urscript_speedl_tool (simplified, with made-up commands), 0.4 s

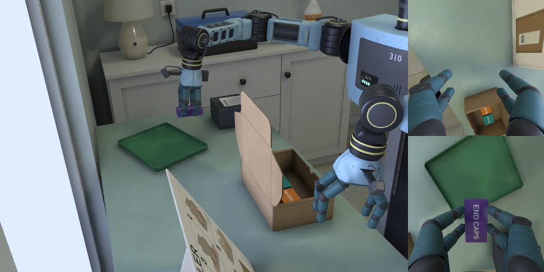R -82 536 1224, -15 99 -3, -19 0 98, 34, tips 19 -25 131, 19 26 131, -19 25 131, -19 -25 131. L 236 520 651, -18 98 0, -98 -18 2, 80, tips 19 48 131, 19 -48 131, -19 -48 131, -19 47 131. Base. Camera 661, -3 46 89, 100 6 0

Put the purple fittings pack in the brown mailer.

right: speedl(in_tool([-0.252, -0.142, -0.049, -0.11, 0.00, 0.96]), a=5)
right: rq_move(211)
right: set_thumb([0.000, 0.000, 0.000])
right: set_index([0.000, 0.000, 0.000])
right: set_middle([0.000, 0.000, 0.000])
right: set_ring([0.000, 0.000, 0.000])
left: speedl(in_tool([0.000, 0.000, 0.000, 0.00, 0.00, 0.00]), a=5)
left: rq_move(73)
left: set_thumb([0.000, 0.000, 0.000])
left: set_index([0.000, 0.000, 0.000])
left: set_middle([0.000, 0.000, 0.000])
left: set_ring([0.000, 0.000, 0.000])
set_base([0.000, 0.000, 0.000])
